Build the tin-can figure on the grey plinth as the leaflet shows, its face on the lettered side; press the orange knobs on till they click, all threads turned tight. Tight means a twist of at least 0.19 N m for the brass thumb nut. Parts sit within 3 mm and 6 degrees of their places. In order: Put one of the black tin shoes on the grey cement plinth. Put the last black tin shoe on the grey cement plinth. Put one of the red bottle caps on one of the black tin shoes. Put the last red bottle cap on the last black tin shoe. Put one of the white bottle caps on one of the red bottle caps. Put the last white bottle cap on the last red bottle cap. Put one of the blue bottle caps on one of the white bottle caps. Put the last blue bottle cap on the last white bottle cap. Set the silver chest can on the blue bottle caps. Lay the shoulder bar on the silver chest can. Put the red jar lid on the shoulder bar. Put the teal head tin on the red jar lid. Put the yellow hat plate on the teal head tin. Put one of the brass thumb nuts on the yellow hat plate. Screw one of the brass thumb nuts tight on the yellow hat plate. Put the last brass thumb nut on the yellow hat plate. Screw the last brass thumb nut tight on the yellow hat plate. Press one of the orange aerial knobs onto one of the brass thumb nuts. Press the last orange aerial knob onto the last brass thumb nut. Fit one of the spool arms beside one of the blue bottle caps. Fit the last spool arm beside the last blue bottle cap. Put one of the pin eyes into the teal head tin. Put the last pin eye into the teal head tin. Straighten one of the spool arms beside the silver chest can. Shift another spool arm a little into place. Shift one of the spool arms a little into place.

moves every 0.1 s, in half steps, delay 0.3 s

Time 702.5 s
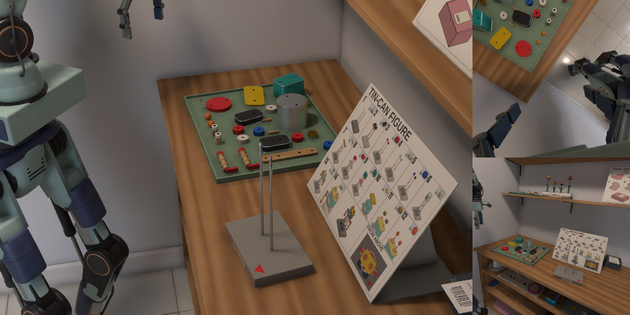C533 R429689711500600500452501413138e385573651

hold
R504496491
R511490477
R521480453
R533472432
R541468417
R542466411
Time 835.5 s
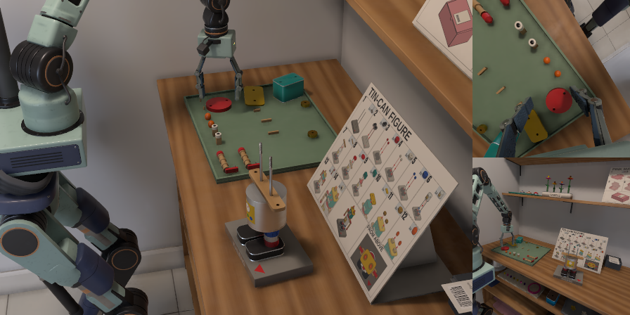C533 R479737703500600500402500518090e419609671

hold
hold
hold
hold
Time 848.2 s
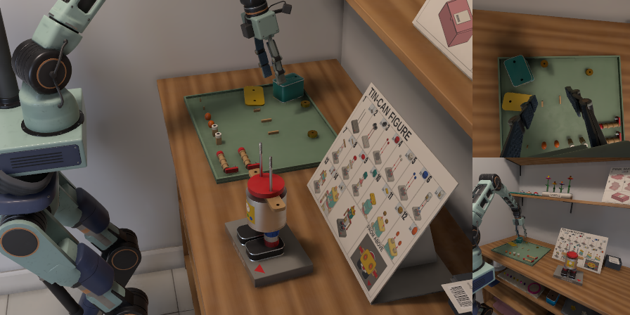C533 R518721700522597497546487412069e435614663

R515510539510496502500
R507502519
R503500505
R500500500
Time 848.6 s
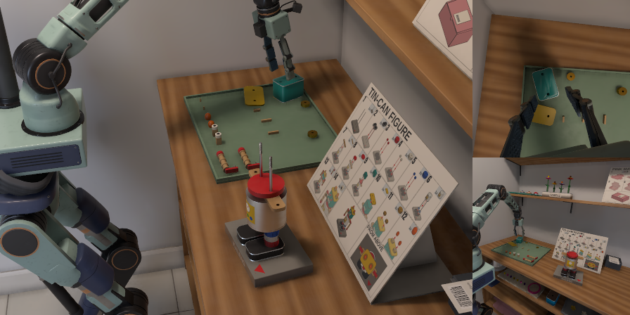C533 R524726718518598509555498416069e444626666

hold
R500504500
R500516500
R500530500
R500542500500498500500
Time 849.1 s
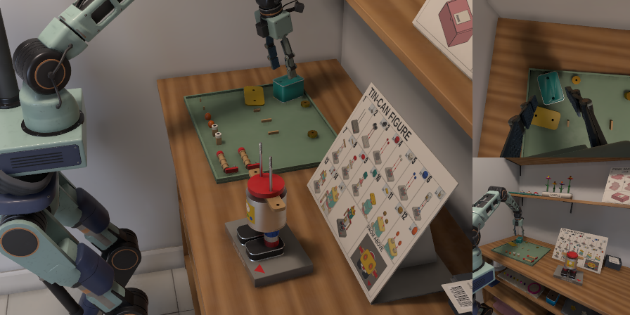C533 R525726720518598512555500417069e445628666

R499546498
R499540498
R500524500
R501510502
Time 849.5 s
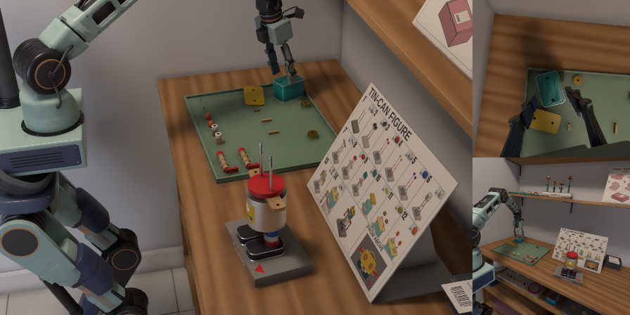C533 R525731720518598512555500417069e446630667

hold
R500500500
R500500500500500500460
R500500500500500500460
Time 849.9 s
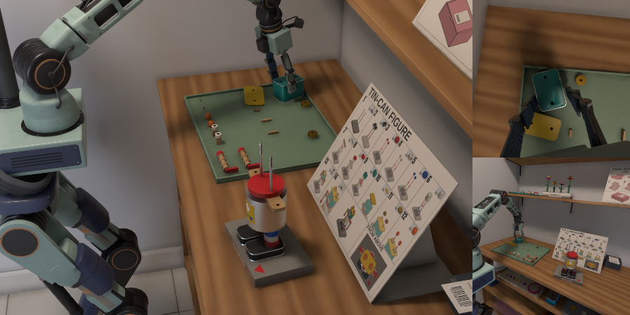C533 R525738720518598512556500417070e447633667

R500500500500500500460
R500500500500500500460
R500500500500500500490
R500500500500500500490
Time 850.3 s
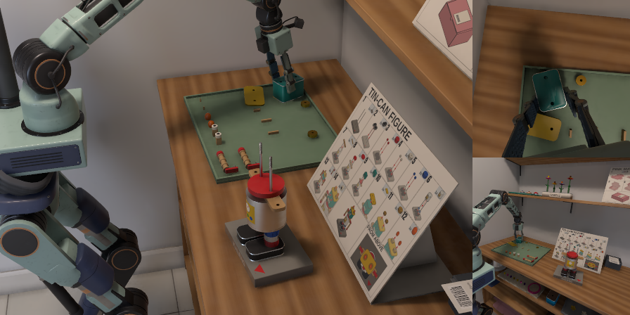C533 R525738720518598512556500417058e447633667

R500500500500500500490
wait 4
R499484498
R498468492
R491456469501498497500
R484454446502496495500
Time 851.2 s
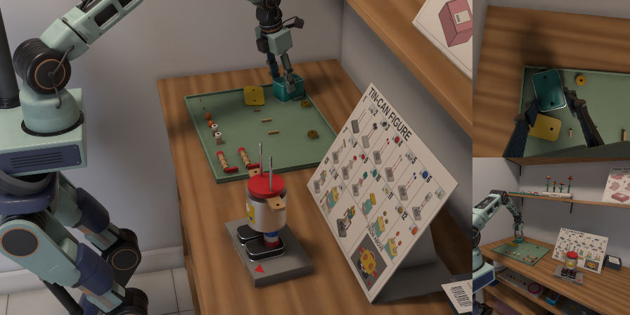C533 R525738720518598512556500417055e447633667

R477448424502492495500
R473444411502484495500
R473446406502476495500
R473446406502470495500
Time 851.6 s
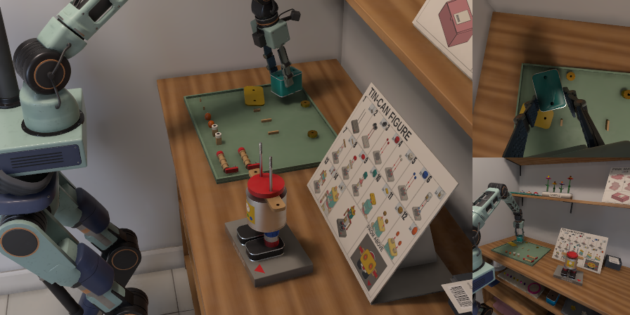C533 R523729712521597514558499418055e444623662

R473448408502466495500
R475448407502464495500
R476450404503464496500
R478450404504464498500
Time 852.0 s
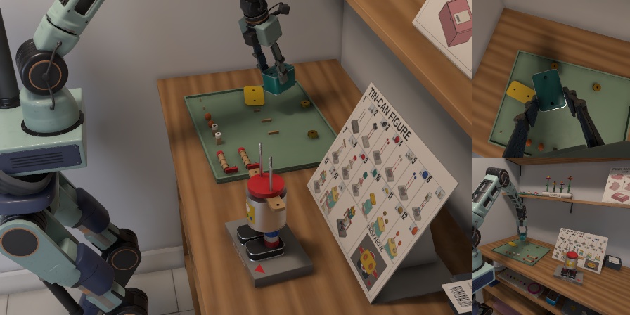C533 R517717692523595520572497431055e436607645

R478450404504464498500
R479450401504464498500e462478443
R481452402504464498500
R484454403502466499500
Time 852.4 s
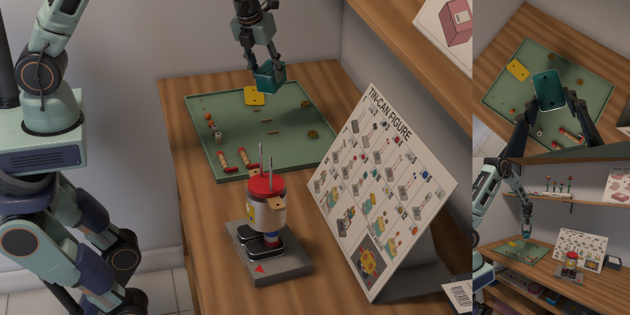C533 R511706671521594527588494452055e427597627

R486452397503466501500
R488454401501466502500
R491456395500464500500
R491458395498466501500
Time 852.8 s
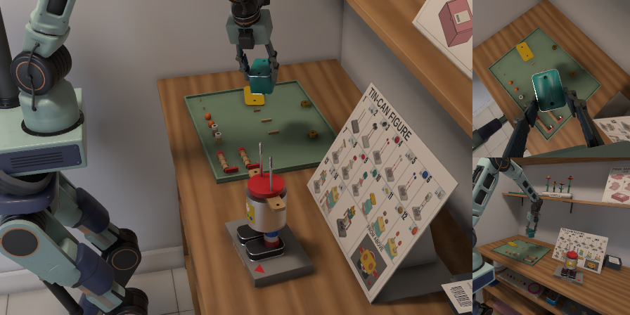C533 R507696650515593533597493476055e419593615

R492460396499468503500
R496462394497468504500
R498464391496468502500
R499466393496470502500
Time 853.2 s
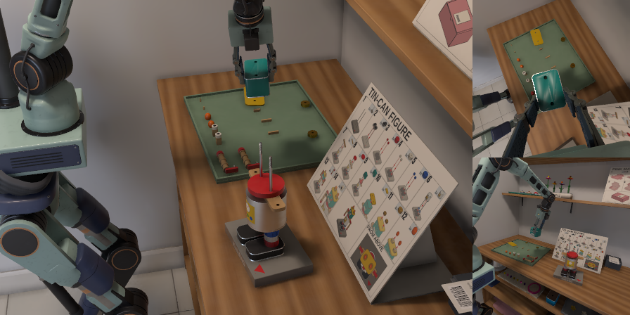C533 R504686628506593536600493502055e417593608

R502468394496472500500
R505472390494474501500
R506476389494482501500
R507478391494492501500
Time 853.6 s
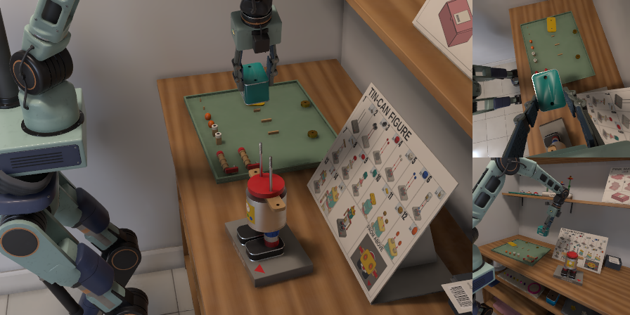C533 R503678605497594534597494525055e421597600

R509480390493498499500
R511484389491502500500
R512488391491504500500
R512492391491504500500
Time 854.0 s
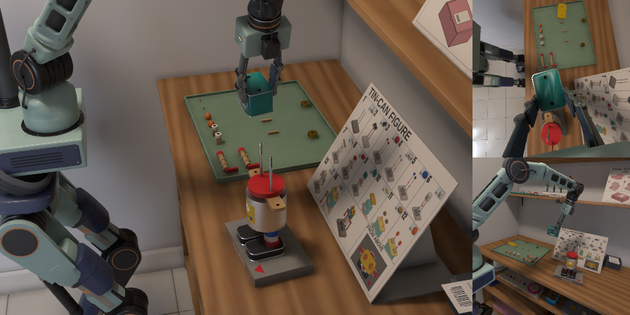C533 R505673581493595529593496536055e427603591

R513498397491504500500
R512502404491504500500
R508508428
R505512457496502500500
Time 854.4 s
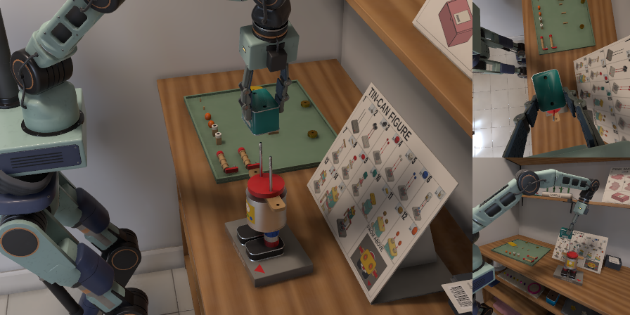C533 R507670557493597524594498534055e434614583

R503508480
R502502495
hold
hold
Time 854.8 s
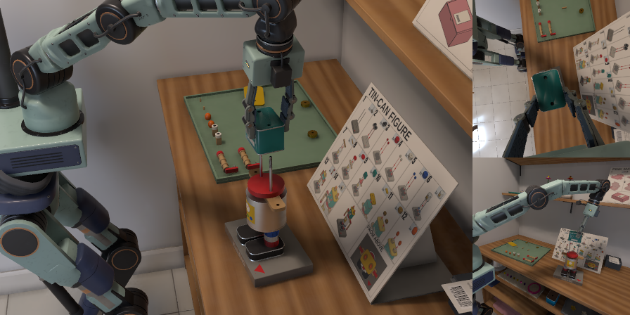C533 R508672544494598520595499532055e442627576

R500502500
R500506500
R500510500500498500500
R502510499
R502510499
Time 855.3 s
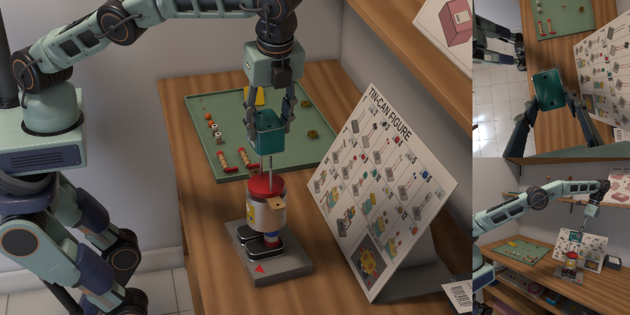C533 R509672543494598520595499532055e442628576

R500510500
R498508501
R500508500
R501508502
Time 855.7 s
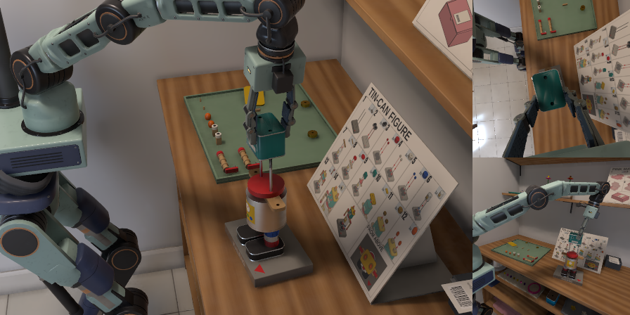C533 R509674543494598520594499533055e442627576

R501508502
R500506500
hold
hold
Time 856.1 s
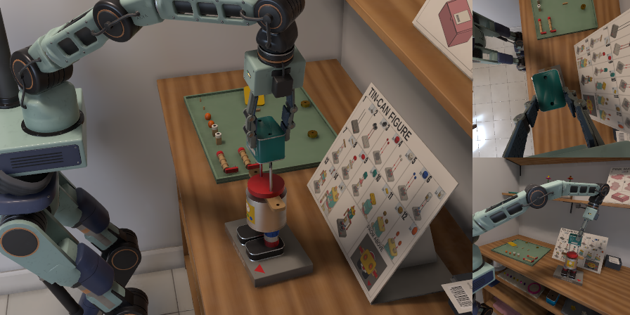C533 R509676543494598520594499533055e441626576

hold
R500512500
R500526500
R500546500
R500556500
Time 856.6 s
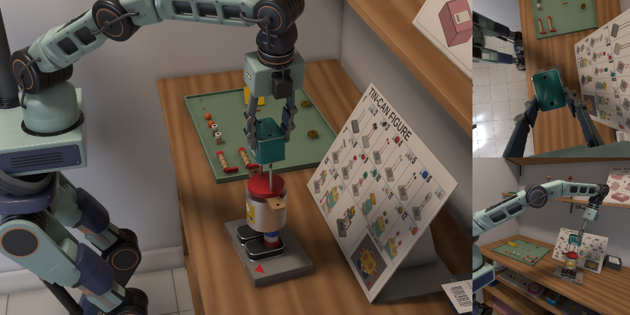C533 R509677543494598520594499533055e440625576

R500558500
R500550500
R500536500
R500524500497500499513
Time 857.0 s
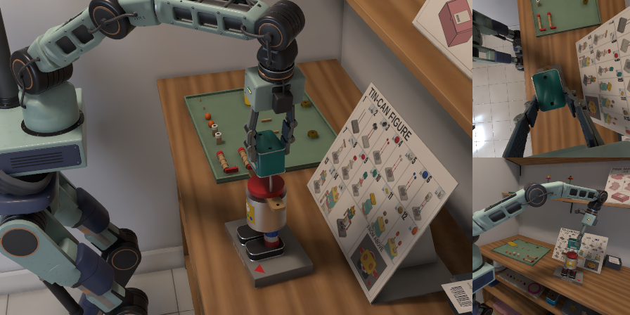C533 R509686543493598520594500533055e439624575

R500512500
R500504500500500500500
hold
hold
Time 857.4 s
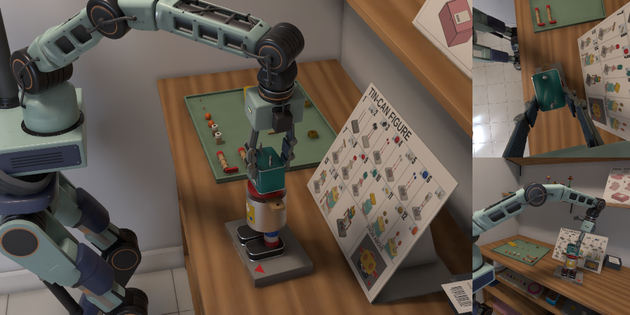C533 R509695543494598519594500533058e438624575

hold
R501482497
R502462495
R501444497
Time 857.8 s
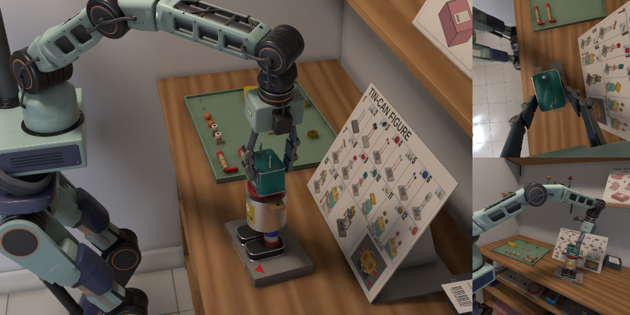C533 R509695543494598519594500533068e438624575

R498438505500502500505
R490450534500506500500
R482470565500510500509
R475490591499516503500
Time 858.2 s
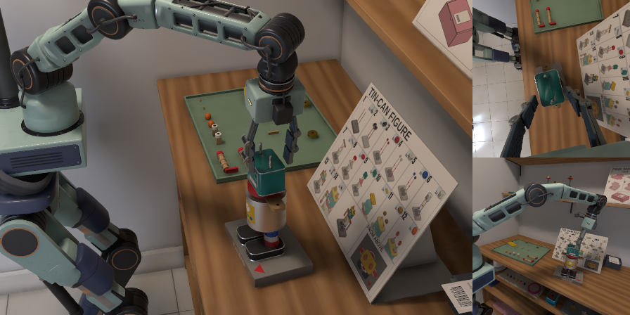C533 R509690543494598519594499533068e439624575

R476506602499524503505
R480518607499530503500
R483522603499532503505
R485526602499534503500
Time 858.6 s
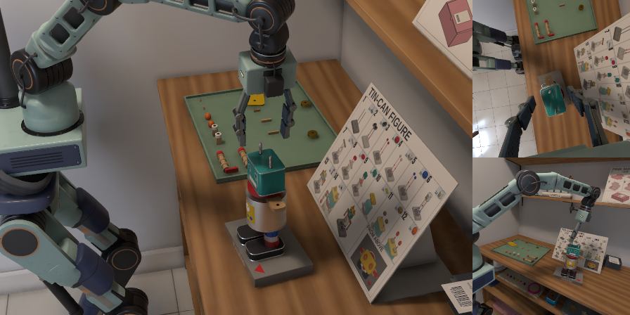C533 R506681555495598519597500526078e432612582

R486528606499534503504
R488528605501534502500
R492532603501536502505
R494532599499534503500
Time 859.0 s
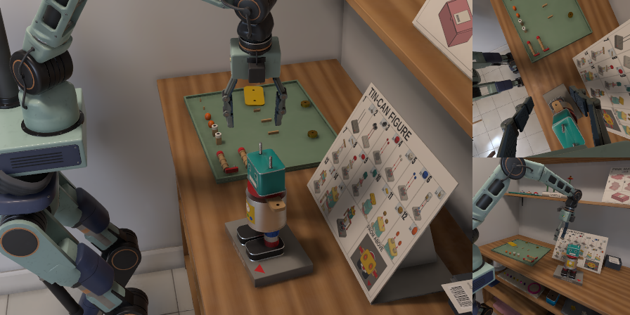C533 R502686577498598519600502502087e423600595

R494532602499534503504
R496532603501534502500
R497534605501536502505
R500536601501534502500
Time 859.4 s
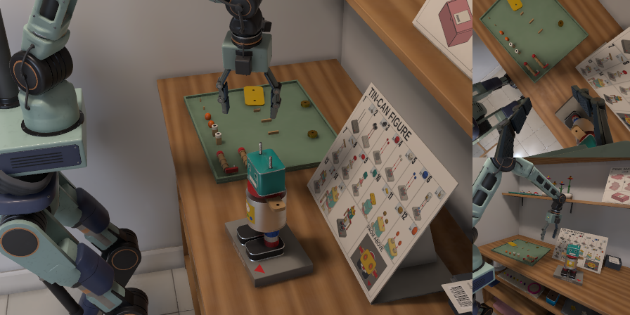C533 R500692597501598519598503479096e418595605

R500536601502534504503
R502534600502534504500
R503534599501534502500
R503536602501536502500
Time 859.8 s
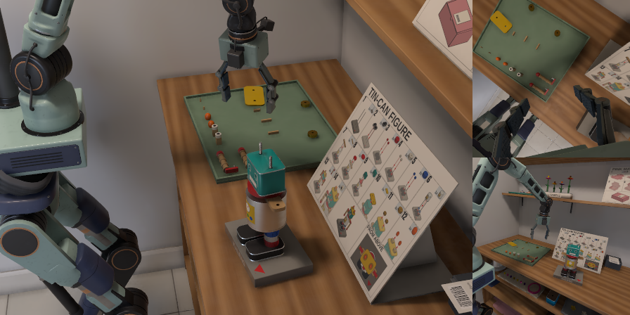C533 R499700622505598517587504451105e418593612

R504536601501536502500
R503538604501536502500
R504536601503534501500
R506536600503534501500
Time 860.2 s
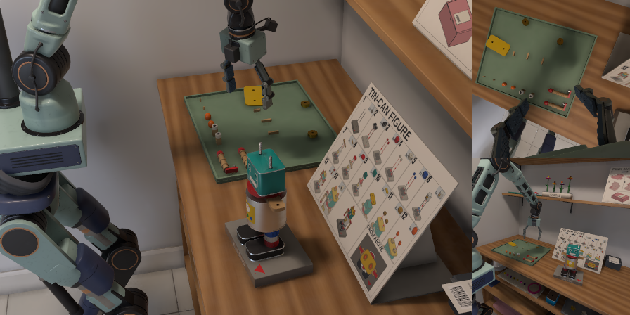C533 R500708644507598516571506430107e421594620

R507536602503536501500
R507536602503536501500
R504536601503534501500
R506538600503534501500
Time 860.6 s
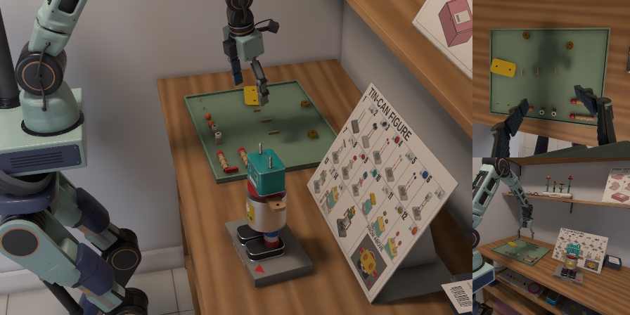C533 R501716666510598515551508414107e427598630

R505538603503534501500
R504538601503530501500
R503536599503524501500
R502536593502518499500
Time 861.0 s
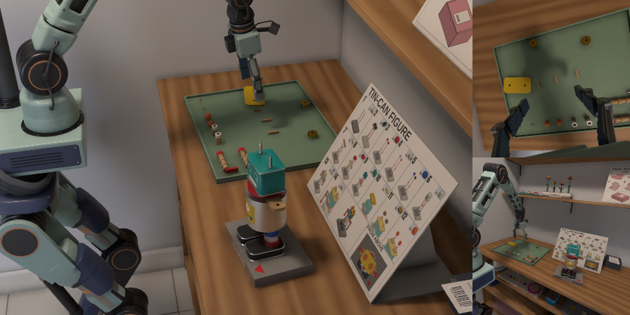C533 R503724688512598514526510404107e432604644

R501532585502512499500
R500522561
R499516543502502499500
R499508521
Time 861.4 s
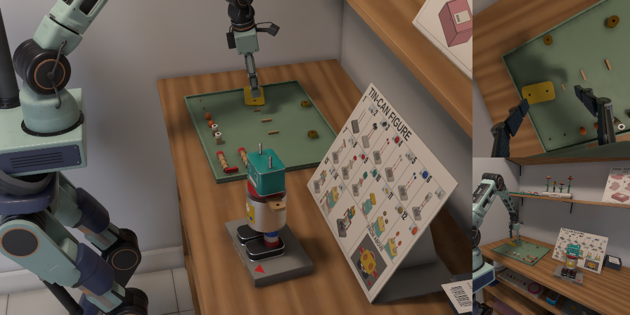C533 R503732710513598512507511401107e436614660

hold
hold
hold
hold
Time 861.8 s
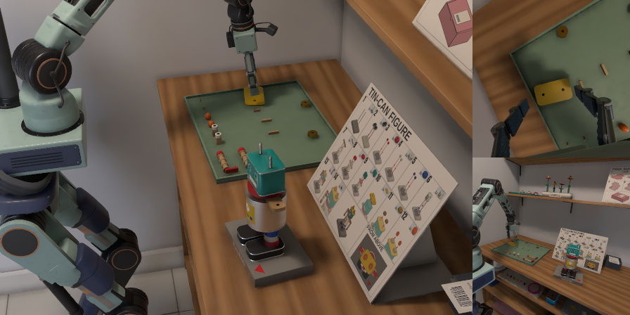C533 R503736720513598512504512401107e436619667

R500512500
R501526502
R501538502
R501540502
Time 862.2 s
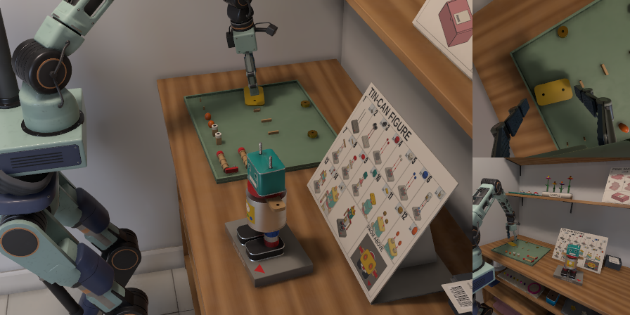C533 R503736720514598513505512401107e436619666

R500532500
R500522500
hold
hold
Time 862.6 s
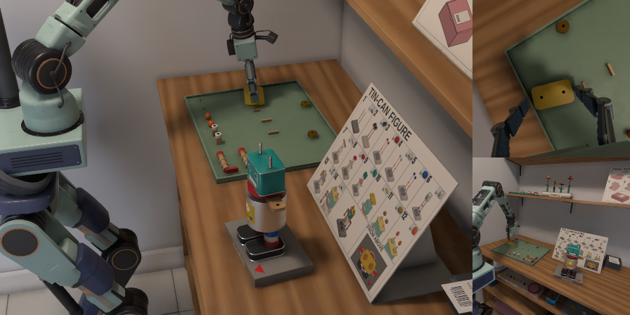C533 R503743720514598513505512401107e438622668

hold
R500500500500500500460
R500500500500500500460
R500500500500500500460
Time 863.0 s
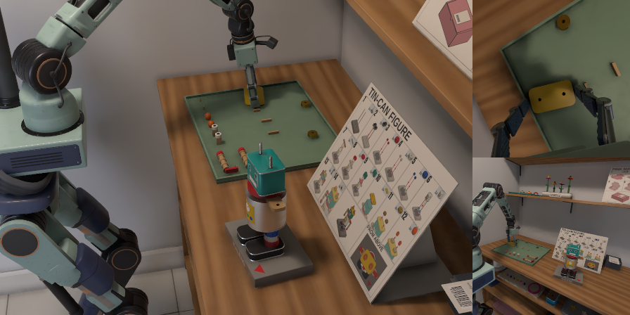C533 R503746720514598513505512401107e439624669

R500500500500500500490
R500500500500500500490
R500500500500500500490
hold
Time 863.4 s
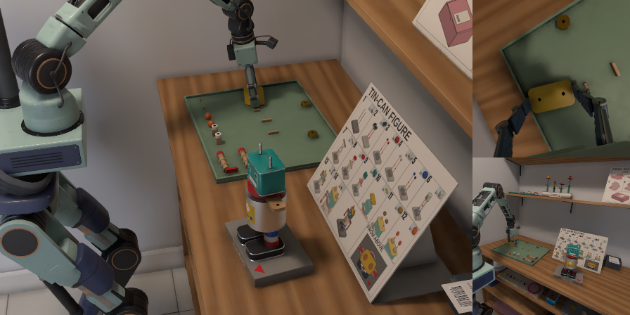C533 R503746720514598513505512401099e439624669

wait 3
R500482500
R501460497
R501432484
R500418469498500501500
R501412450
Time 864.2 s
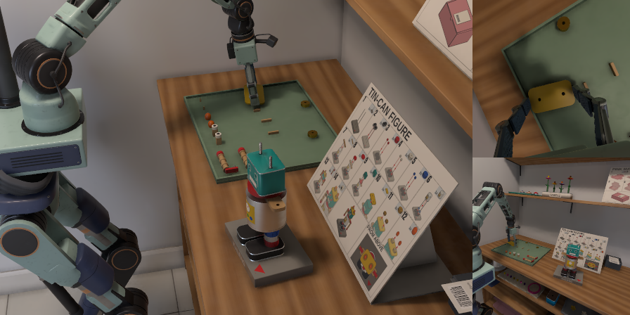C533 R503743720514598513505512401099e439623668

R502416434
R502424420
R500430412
R500440408
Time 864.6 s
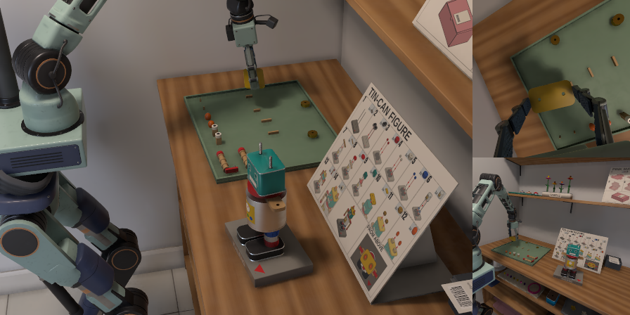C533 R504726712514598513505512401099e434613662

R503444404
R504448402
R503452400498498501500
R501456401497496499500
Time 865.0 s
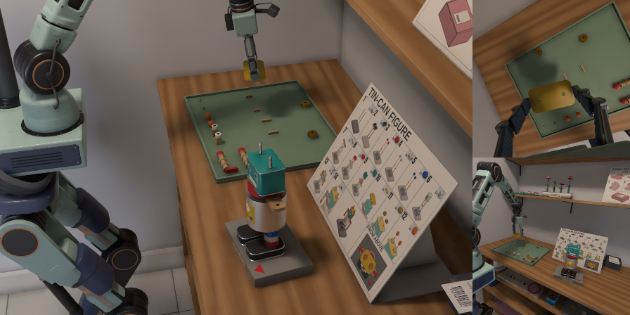C533 R504711693514598513505512401099e427602649

R502458398497496499500
R502462398497494499500
R503464395495494498500
R504464393495494498500
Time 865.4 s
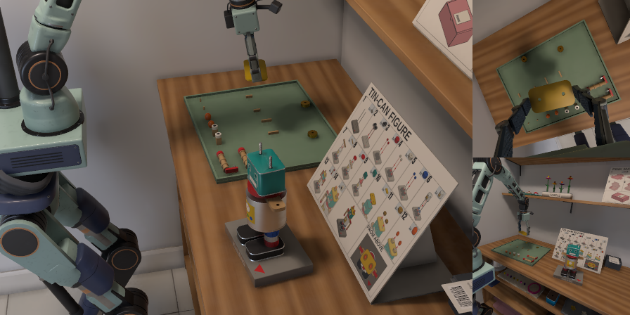C533 R504701671515598512507511401099e421595637

R503468395497494499500
R503470395497494499500
R504470393496492497500
R503470391496492497500
